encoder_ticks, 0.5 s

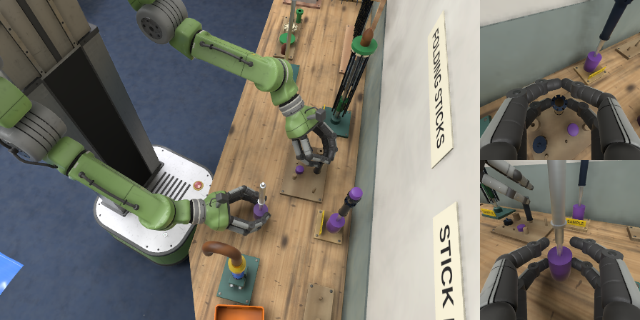R joints -4 -16 18 60 110 -38 -15, 519 -37 48, 76 57 -31, 61 -80 0, 29, tips 18 -23 147, 18 22 147, -18 23 147, -18 -23 146. L joints 1 -14 29 71 36 -44 70, 608 146 99, 75 -24 -62, -30 -95 -1, 0, tips 18 8 142, 18 -5 141, -18 -19 146, -18 18 146. Torso joints 783. Base. Camera 633 -322 832, -26 43 -87, 88 48 -2
2007,1866,2255,2730,3302,1621,1882,29,18,-23,147,18,22,147,-18,23,147,-18,-23,146,2063,1886,2379,2855,2454,1548,2841,0,18,8,142,18,-5,141,-18,-19,146,-18,18,146,783,0,0,2048

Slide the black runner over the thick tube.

2006,1862,2268,2717,3307,1621,1876,29,18,-23,147,18,23,147,-18,14,144,-18,-13,144,2032,1833,2433,2969,2492,1399,2891,18,18,17,147,18,-17,147,-18,-16,147,-18,17,146,783,0,0,2048
